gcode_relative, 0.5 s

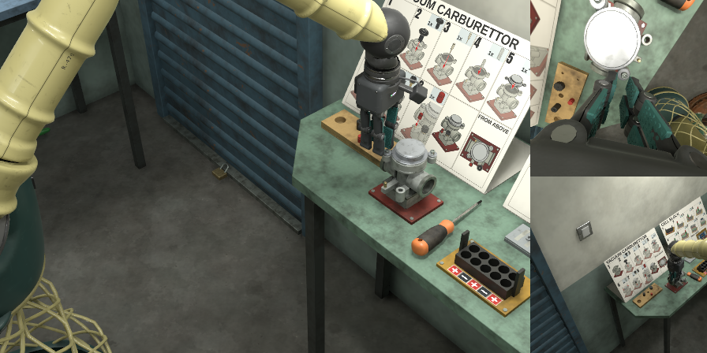R 819 -211 137, -1 0 -100, -93 -37 1, 16. Camera 176 -1190 1051, 29 70 -65, 90 -42 -5

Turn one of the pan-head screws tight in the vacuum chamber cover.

G91 G1 X-12.1 Y-17.0 Z0.1 A0.3 B-0.7 C58.7 S14.0
